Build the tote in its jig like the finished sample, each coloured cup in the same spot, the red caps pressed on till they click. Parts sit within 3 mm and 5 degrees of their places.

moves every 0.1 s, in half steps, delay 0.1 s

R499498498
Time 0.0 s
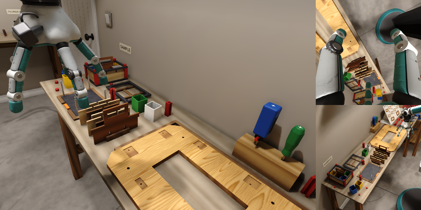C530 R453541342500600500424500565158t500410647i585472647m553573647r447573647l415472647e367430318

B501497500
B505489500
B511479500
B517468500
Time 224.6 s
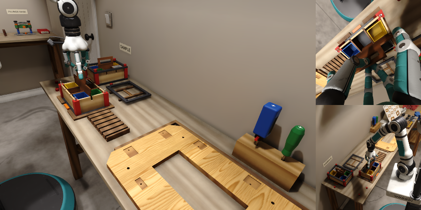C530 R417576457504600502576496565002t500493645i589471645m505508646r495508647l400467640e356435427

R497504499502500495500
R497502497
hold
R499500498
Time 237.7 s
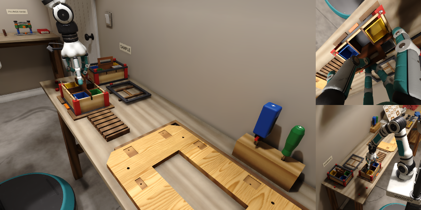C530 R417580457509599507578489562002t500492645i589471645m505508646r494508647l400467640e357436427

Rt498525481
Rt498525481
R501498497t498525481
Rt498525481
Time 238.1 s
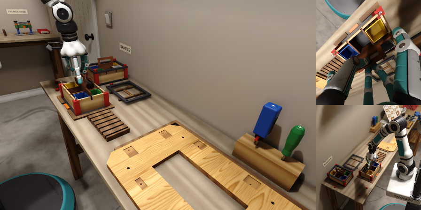C530 R417580457509599507578489562002t500492645i589471645m505508646r494508647l400467640e357435427

Rt498525481
Rt498525481
Rt498525481
Rt498525481
Rt498525481
R500502500498500501500t498525481
R500504500498498501500t498525481
R497502499498496501500t498525481
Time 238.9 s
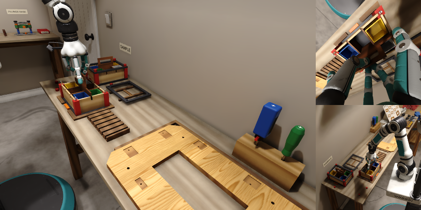C530 R417580457508599506578490562002t500492645i589471645m505508646r494508647l400467640e357436427

Rt498525481
R499500498t498525481
R499502498500502500500t497525481
R499502498500504500500t497525481
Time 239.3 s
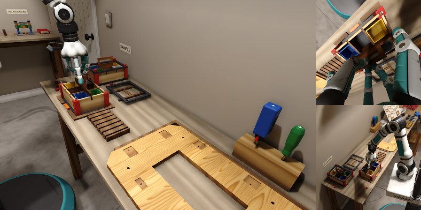C530 R417581457508600505577490563002t500492645i589471645m505508646r494508647l400467640e358436428

Rt497525481
Rt497525481
R498502501t497525481
R497502499500498500500t497525481
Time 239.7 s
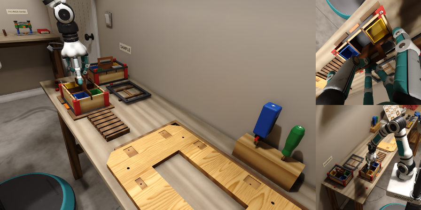C530 R417581457508600505578490562002t500492645i589471645m505508646r494508647l400467640e358436428

R499498498500500500500t497525481
R497498499500500500500t497525481
Rt497525481
Rt497525481
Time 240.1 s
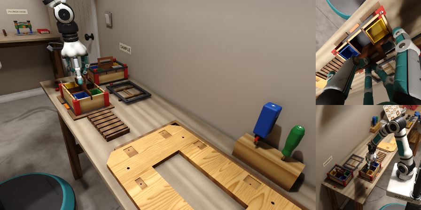C530 R417581456508600505578490562002t500492645i589471645m505508646r494508647l400467640e357436428

R499500498t497525481
Rt497525481
R499500498500498500500t497525481
R497496499t497525481
R497492499t497525481
Rt497525481
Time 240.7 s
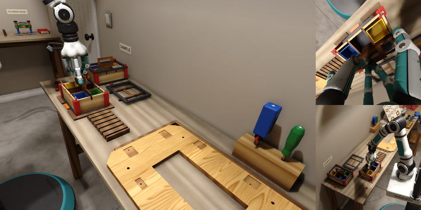C530 R417580456508600505577490563002t500492645i589471645m505508646r494508647l400467640e357436427

R499496498t497525481
Rt497525481r514479483
Rt497525481
Rt497525481
Rt497525480
Rt497525480
R499498498t497525480
Rt497525480
R499500498t497525480
R501504497498500501500t497525480
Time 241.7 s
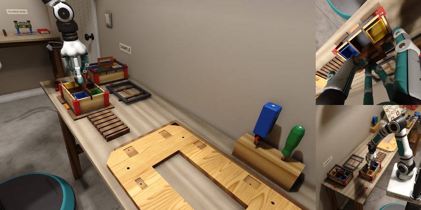C530 R417580456508600505577490563002t500492645i589471645m505507646r494508647l400467640e357436427

Rt497525480m484474475
R499502498t497525480
Rt497525480
Rt497525480
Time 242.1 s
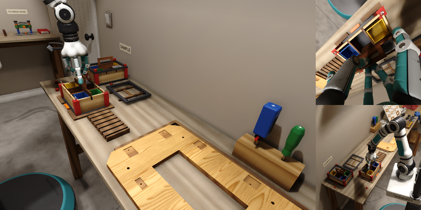C530 R417581456508600504577491563002t500492645i589471645m505507646r494508647l400467640e358436428

R500500500t497525480
Rt497525480
R502500499t497525480r514479482
Rt497525480
R499500496t497525480
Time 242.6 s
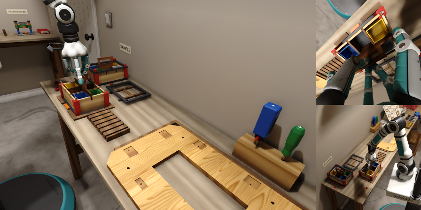C530 R417581457508600504577491563002t500492645i589471645m505507646r494508647l400467640e358436428

R496500495t497525480
Rt497525480
R497500499t497525480
R500500500t497525480
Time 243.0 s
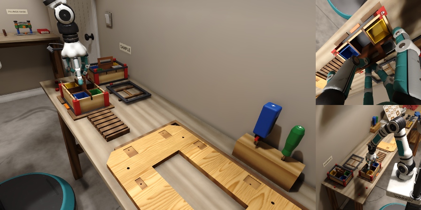C530 R417581456508600504577491563002t500492645i589471645m505507646r495508647l400467640e358436428

Rt497525480
R499500498t497525480
R499502498t497525480
Rt497525480
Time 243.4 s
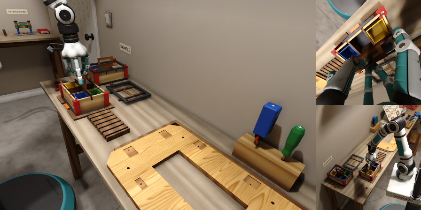C530 R417582457508600504577491563002t500492645i589471645m505507646r495508647l400467640e359436428

Rt497525480
Rt497525480
Rt497525480
Rt497525480
R499504498t497525480
R499512498t497525480
R499516498t497525480
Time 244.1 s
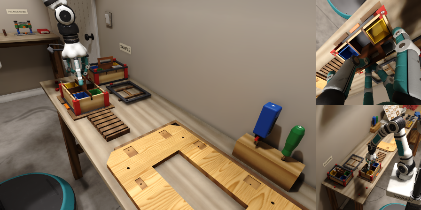C530 R417583457508600504577491563002t500492645i589471645m505507646r495508647l400467640e360437429

R499512498t497525480m485474475
R499506498t497525480
Rt497525480
Rt497525480
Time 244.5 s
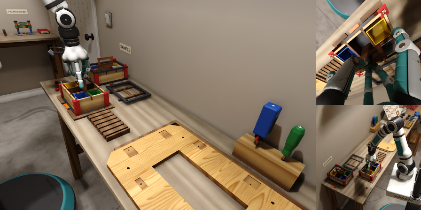C530 R417585457508600504577491563002t500492645i589471645m506507646r495508647l400467640e361438430

Rt497525480
Rt497522484m486477480r512482486
Rt499510494m494490493r505492495
Rt500499500m501500500r500501500
hold
Rm500500499r500500499
Rt500500499m500500499r500500499
Rt500499499i502499499m500501499r499501499l499500499
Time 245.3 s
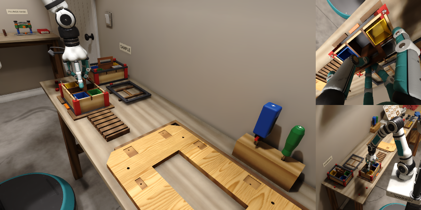C530 R417585457508600504577491563007t500490646i589471645m508510646r493510647l400467640e361438430

Rt500498499
R499496498
R499480498
R499460498t500500501i510497495r499501500l494498496
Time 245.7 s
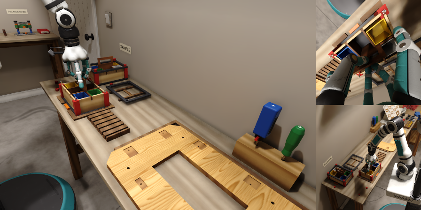C530 R417584457508600504577491563009t500488645i591470644m508510646r492510646l400467639e360437429

R495434493498492501500t500499501i516495491m500501500l491497493
R492416484497482503500t500499501i515495490m500501501l491497492
R487430471495464504500t500499501i510497492l493498494
R483462461492446507500t500499501
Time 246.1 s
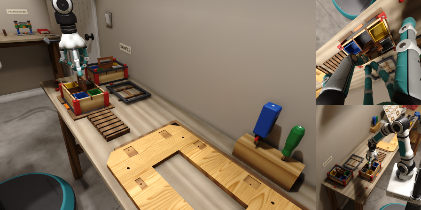C530 R415569454506600503567494574011t500487646i606466635m508511646r492511646l390464632e348432423

R485488461492444507500l497499498
R488496468494454507500i505498496
R491498478497468503500
R495500487499482503500i503499497l499500498
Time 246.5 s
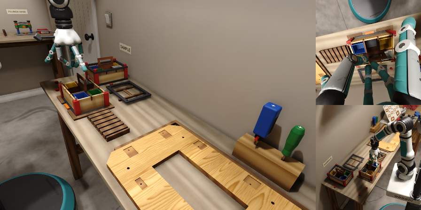C530 R413567447501600500539499592012t500486647i608465634m508511647r492511646l389464631e346432421

R498500494i504499497
Rl497499497
hold
Ri504499496
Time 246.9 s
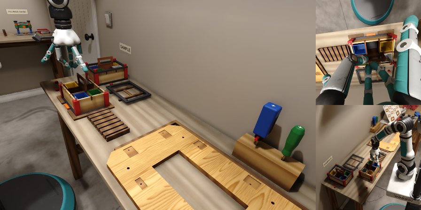C530 R412568446500600500536500593012t500486647i609465633m508511647r492511646l389464631e346432421

Rm501500500
Rt500492503i504499496m505506503r496506503
Rt500470507i504499496m518524507r483524507
Rt500449506i502499498m532545505r470542506
Rt500441498i502499498m534547500r463551498
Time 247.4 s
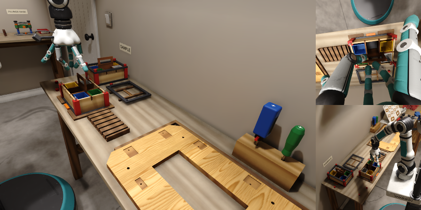C530 R412568446500600500536500593048t500466652i609465633m519525652r482525652l388464630e346432421

Rt500454493m528539493r471539493
Rt500473493i504499496r483523493
Rm508511495
hold
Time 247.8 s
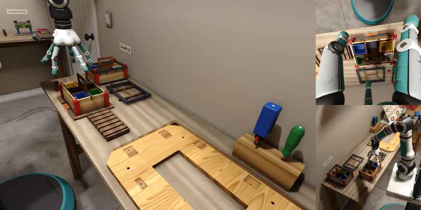C530 R412568446500600500536500593158t500411647i609465633m551570648r448571648l388464630e346432421

Ri502499498
Rt500503500i504498496m500500499r500500499l499500499
R503498501t500507500m498497500r503497500
R509498507500502500500t500509500m496494500r505494500
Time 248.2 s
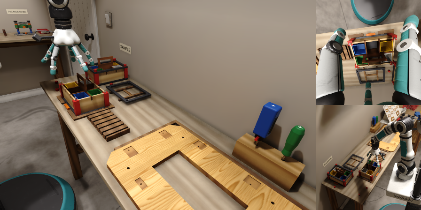C530 R412568446500600500536500593158t500411647i609464632m552572647r448572647l388464631e346432421

R518500513500506500500t500510500i503499497m494492500r506492500
R524500517500510500500t500510500m494492500r506492500l498499498
R532500522500512500500t500507500m494492500r506492500
R538498526500512500500t500505500m494492500r506492500
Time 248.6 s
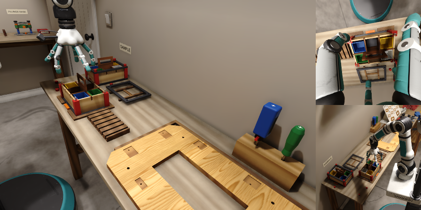C530 R417568450500600500541500591137t500424647i610464631m545562647r455562647l389464631e351433423

R542500531500514500500t500505500m493491500r506492500
R546500536500516500500t500506500m493491500r506492500
R548498537500518500500t500507500m493491500r506492500
R550498536502518499500t500508500m494491500r506491500
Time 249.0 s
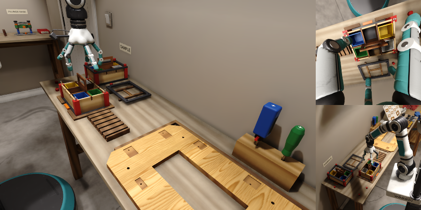C530 R426568457500600499551501586115t500431647i610464631m537551647r462552647l388464630e359436428

R550498536502518499500t500508500m494491500r506491500
R548498535500516500500t500508500m493491500r506491500
R548498537500516500500t500508500m493490499r507491500
R548498537502518499500t500508500m493490495r507491497
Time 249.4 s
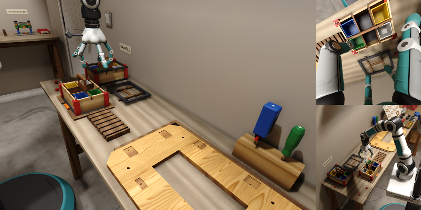C530 R437568465499600499562501579091t500441647i610464631m529541647r470542647l388464630e367441432

R550502535501518497500t500509500m493490491r507490493
R547504533499518498500t500509499m494491488r507491489
R545514534500516500500t500510497m494492491r506491489
R542528531502514499500t500511493m494492495r506492492
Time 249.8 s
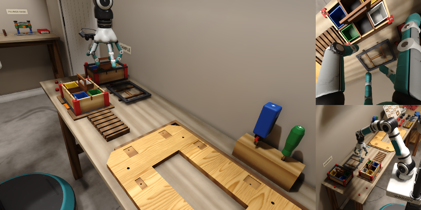C530 R448568473500600499572501570062t500453646i610464631m520528636r479529638l388464630e375447437

R529544521502510499500t500511490m494492498r506492496
R515556511t500510489m496495499r506492499
R503564503500502500500t500510493m497495500r503496500
R500566500t500509497m498497500r502496500
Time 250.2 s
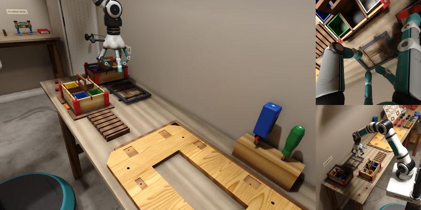C530 R453579478499600500576501565038t500467635i611464631m514520633r486520633l388464630e383455441

R499566498t500508499
R499564498501500497500t500506500
R499558498t500505500
R497550499t500503499m499498499r501499499
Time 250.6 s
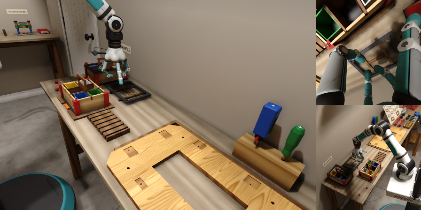C530 R454594478500600500576500565028t500477633i611464631m513517633r487517633l388464630e388461444

R497540499i503499497m499500500r501500500
R499532498
R499524498m500501500
R499514498
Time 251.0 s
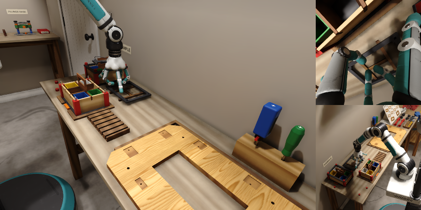C530 R453601478500600500576500565025t500479632i611464631m512517632r488517633l388464630e391465446

R497508499t500500501
R497506499
hold
hold
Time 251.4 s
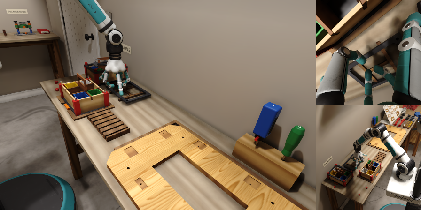C530 R453604478500600500576500565026t500479633i611464630m512517632r488517633l388464630e392467446

hold
hold
hold
R499516498
R499536498
